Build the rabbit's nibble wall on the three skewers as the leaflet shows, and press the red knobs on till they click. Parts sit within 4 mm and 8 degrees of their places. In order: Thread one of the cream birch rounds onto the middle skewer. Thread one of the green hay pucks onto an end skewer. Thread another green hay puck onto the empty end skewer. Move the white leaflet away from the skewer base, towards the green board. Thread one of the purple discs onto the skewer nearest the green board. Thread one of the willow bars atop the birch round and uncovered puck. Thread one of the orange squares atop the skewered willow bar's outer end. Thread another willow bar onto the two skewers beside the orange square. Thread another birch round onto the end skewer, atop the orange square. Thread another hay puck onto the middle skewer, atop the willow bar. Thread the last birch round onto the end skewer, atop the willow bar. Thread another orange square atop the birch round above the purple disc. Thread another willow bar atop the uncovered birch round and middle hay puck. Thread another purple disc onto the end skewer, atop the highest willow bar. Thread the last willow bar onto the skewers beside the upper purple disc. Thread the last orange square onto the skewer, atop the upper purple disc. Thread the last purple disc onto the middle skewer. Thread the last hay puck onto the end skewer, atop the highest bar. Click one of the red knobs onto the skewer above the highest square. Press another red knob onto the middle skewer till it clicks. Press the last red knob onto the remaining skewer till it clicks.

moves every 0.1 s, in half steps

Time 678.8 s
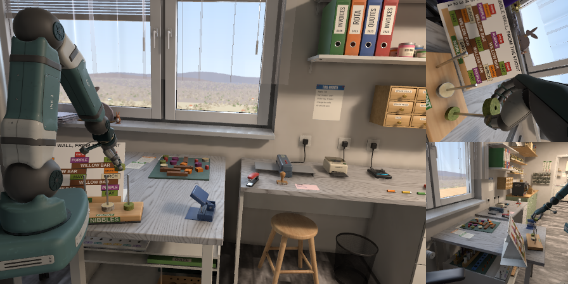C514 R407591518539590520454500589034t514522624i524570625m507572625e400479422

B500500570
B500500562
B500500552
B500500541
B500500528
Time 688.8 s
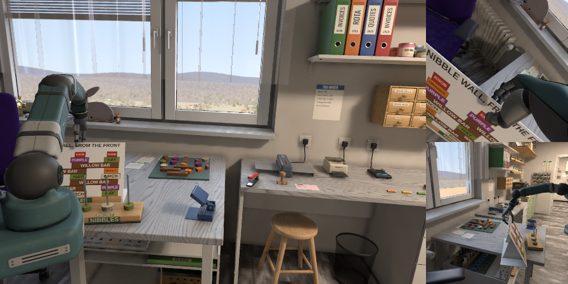C514 R346584569501594465486534593022t516527625i524565625m507564625e378515476

Rt499505500i500496500m500495500
Rt499505500i500495500m500495500
Rt500505500i500495500m500495500
Rt500505500i500495500m500495500
Rt500505500i500495500m500495500
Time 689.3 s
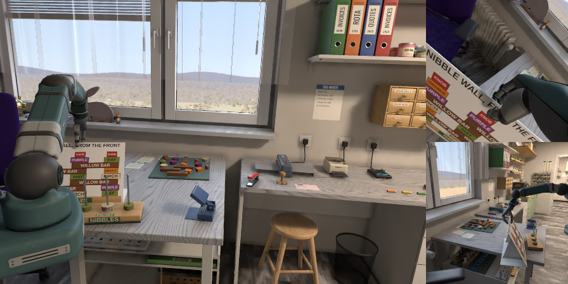C514 R346585569501594465486534593009t515534625i524559625m507557625e378516476

Rt500505500i500495500m500495500
Rt500505500i500495500m499500500
R502498499t500505500i500495500m500501500
Rt500502499i500499499m500498499
Rt501513495i498493497m499491497
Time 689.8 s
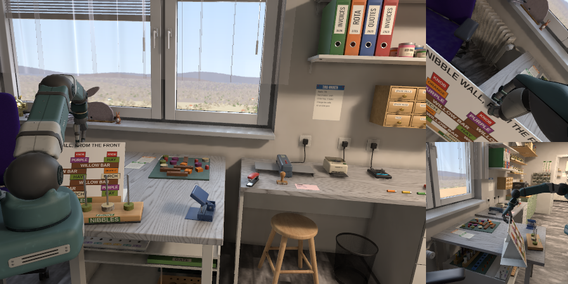C514 R347585569501594465486534593000t515539625i524554626m507555626e378515476

Rt503526488i496487494m499485493
Rt504534482i496483492m498483490
R500498500
Rt504533482i496483492m495483490
R502494492503500501500
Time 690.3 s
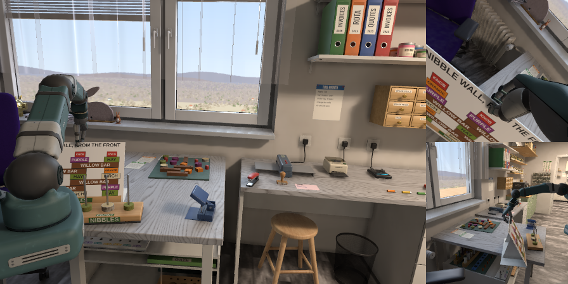C514 R347585569501594465486534593000t515541624i521553625m508553625e378516476

R502490482506500501500
R505482468507500503500
R506480462507500503500
R508478458508500502500
R509478456509500503500
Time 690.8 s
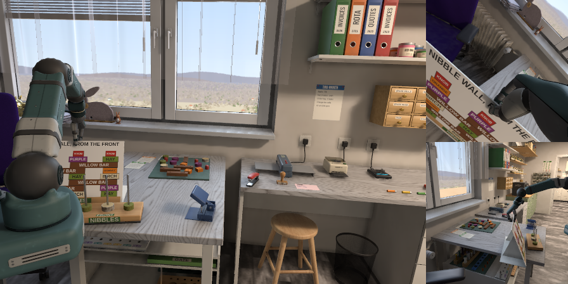C514 R348581561499596472485528595000t514541624i518552625m507552625e380504467

R509478456509500503500
R508476458508500502500i501483491
R507472464507498503500
R506468467507500503500i499483492
R506470469506500501500t502534482i495486494
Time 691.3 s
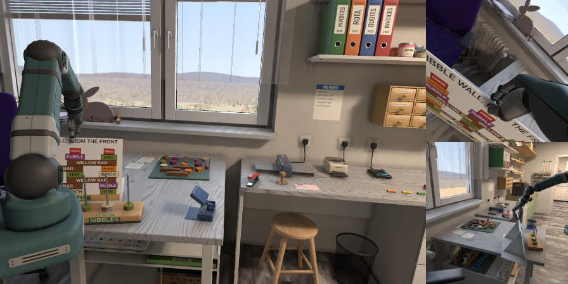C514 R350574552496598479484520597000t517540624i527551624m508552625e384492455

R504476473504500502500i494489495
R503484479503500501500
R502488484503500501500t504534482i497486494m496482490
R502492492
hold
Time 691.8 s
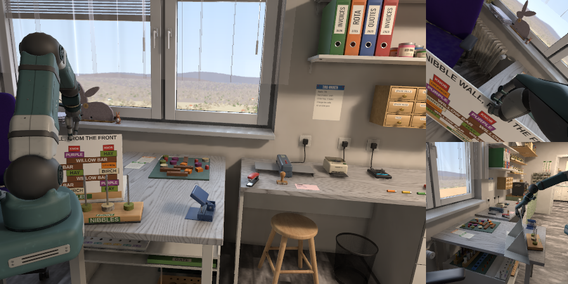C514 R350571548496598482484517597000t516540624i526552625m508552625e385489449

hold
R499498498
Ri494488494m497482489
R506498501
R512498507
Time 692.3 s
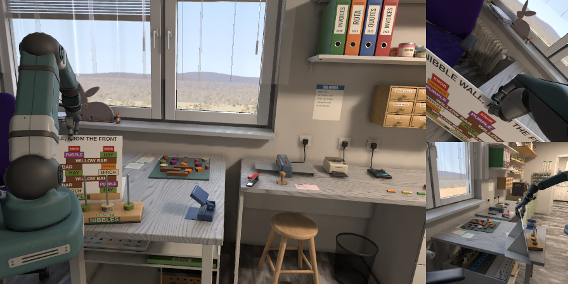C514 R351571548496598482484517597000t515541624i524553625m506552626e385489449

R521498510499502498500i496485493
R529498514499504498500
R538498520502506499500
R547498526502506499500
R553498529501506497500
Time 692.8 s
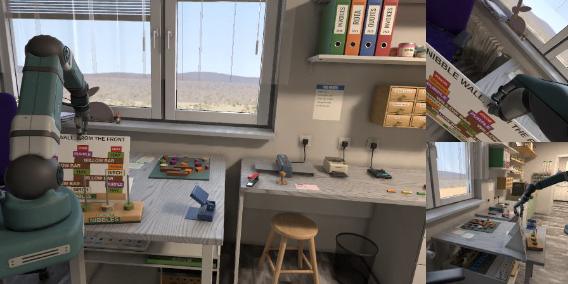C514 R359571553496598482488517598000t515541624i525552625m506552625e387490451

R560496532501506497500
R564496534501508497500
R568498533501508497500
R571498537501508497500
R571498537501508497500
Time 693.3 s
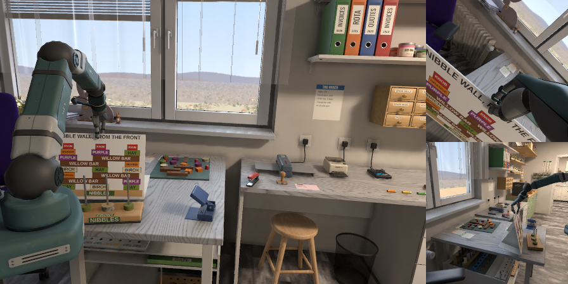C514 R376571562497598482495517598000t515541624i525552625m506552625e392493457

R571496537501506497500
R570498535499506496500
R568498536501506497500
R564498534501506497500
R559500530501504497500
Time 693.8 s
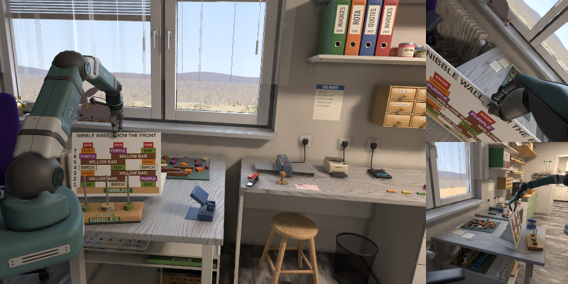C514 R393571571499598482501518598000t515541624i525552625m506552625e397498464

R554502526501504497500
R546508522501504497500
R538512517
R528514513502502499500
R520514508
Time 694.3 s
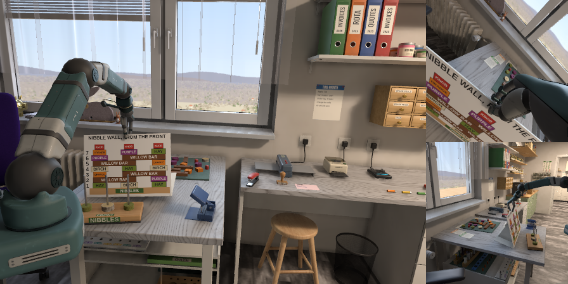C514 R402574576500598483504517598000t515541624i525552625m506552625e401503469

R511510505
R506506501
R502504499500500500500
hold
hold
hold
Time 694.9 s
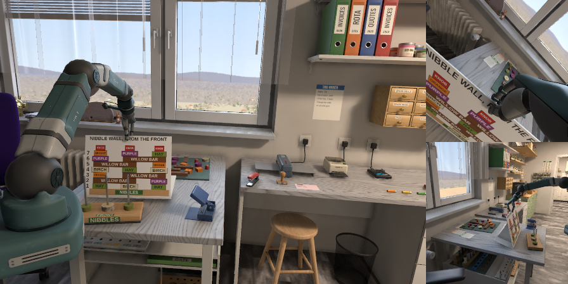C514 R403576576500599483504517598000t515541624i525552625m506552626e401504470

R501498504
R501498509
R502498518502500499500
R502500525503500501500
R504502534504502499500
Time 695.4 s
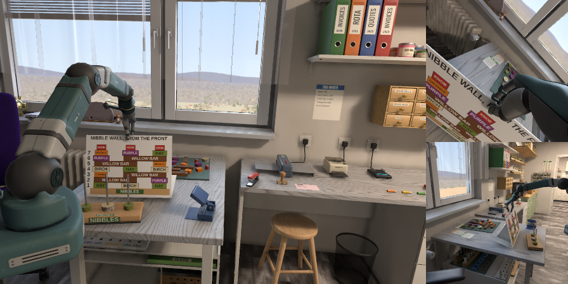C514 R403576580500599484504516599000t515541624i525552625m506552626e401507472

R503508539504502499500
R502510542504502499500
R502512542506500501500
R503514544507500500500
R504518541
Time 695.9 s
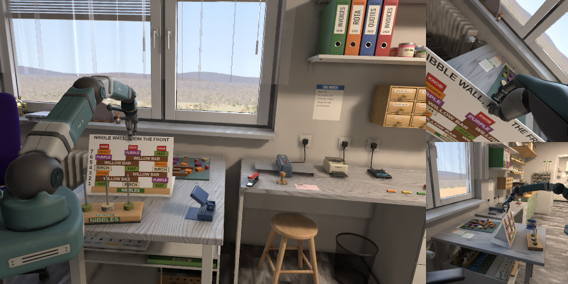C514 R403579591499599488505512599000t515541624i525552625m506553626e402518480

R503518537504502499500
R504518531
R503516522503500501500
R503514512503500501500t505533482i495484492m498481488
R503510505
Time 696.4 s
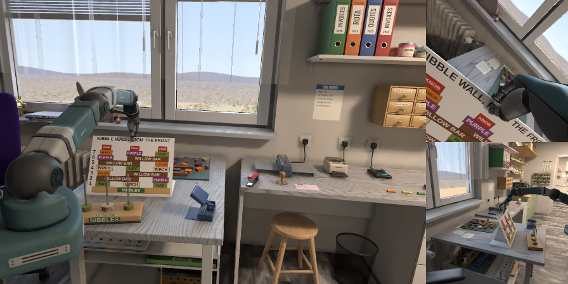C514 R403582598499600490506510599000t515541624i523553625m506553626e402529486

hold
hold
R502502499t506531483i499482491
hold
hold
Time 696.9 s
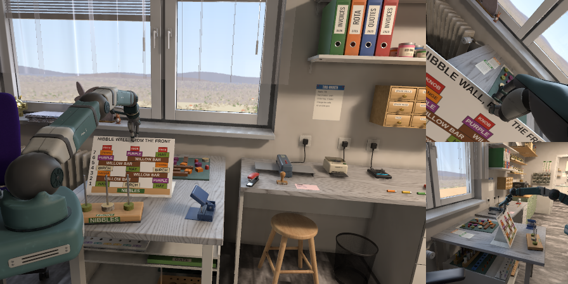C514 R404583599499600490506510599000t516541624i526552625m507553626e402529486

R500498500500500500500i494484492
hold
hold
hold
hold
R500500500t503521491i498489495m498487492
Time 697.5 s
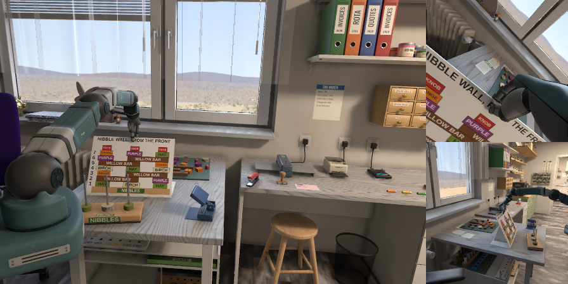C514 R404583599499599490506510599000t515542623i523553625m507553626e402530486

Rt501505498i500497499m500497498
Rt500498500i500501500m501501500
Rt500496500i500503500m501503500
Rt500494500i499506500m500508499
R502498499t500479500i500519499m500522499
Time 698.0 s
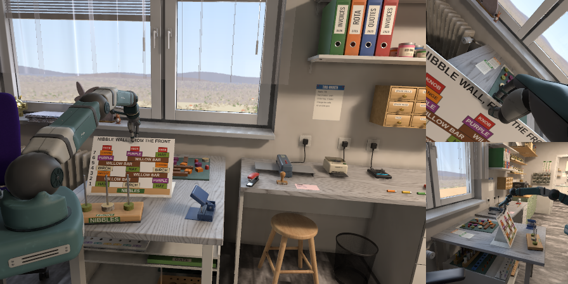C514 R404583599499600490506510599005t515537624i523557626m507558626e402530486

Rt500476501i500524499m499527498
Rt500482500i499523497m499516499
Ri500515498m499505500
Ri501502500
Ri501496502m500498500
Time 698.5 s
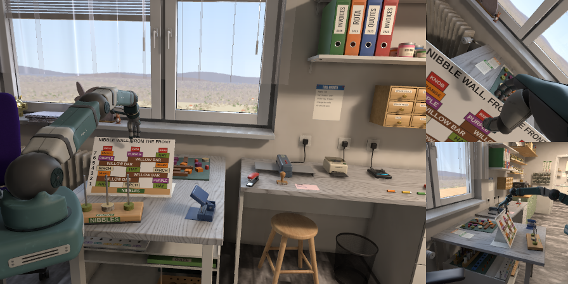C514 R404583599499600490506510599053t515515624i523585624m506581625e402529486

Ri501494502
hold
hold
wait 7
R500498500
R501492502
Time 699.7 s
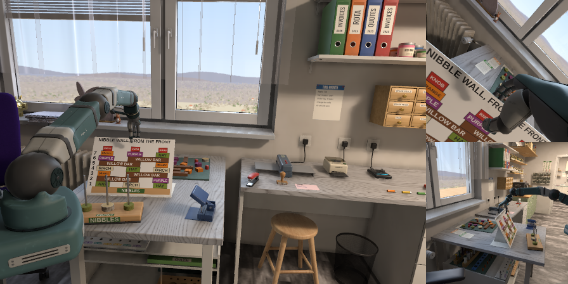C514 R404583599499600490506510599050t515514624i524579626m506579625e402529486

R501482502
R500472500
R500464500503500501500
R500460500
R501460497
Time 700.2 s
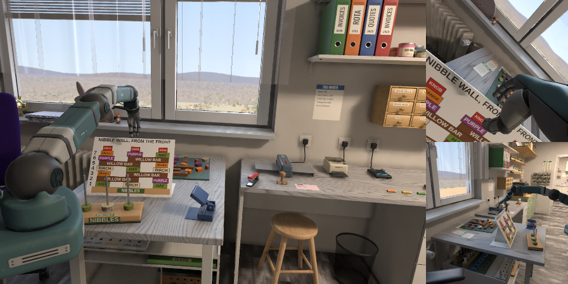C514 R404576599499600491506509599050t515514624i524579626m506579625e402530486

R499462496502500499500
R498470494
R500478493503500501500
hold
hold
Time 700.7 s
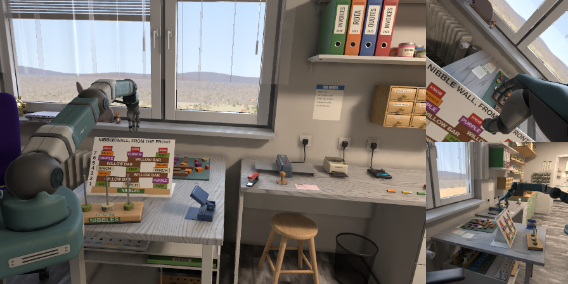C514 R404569598499600493506507600050t515514624i524579626m506579625e402526485

hold
R500500500
R504496495t500495501i500505500m500505500
R512490482501504502500
R527486465502510503500
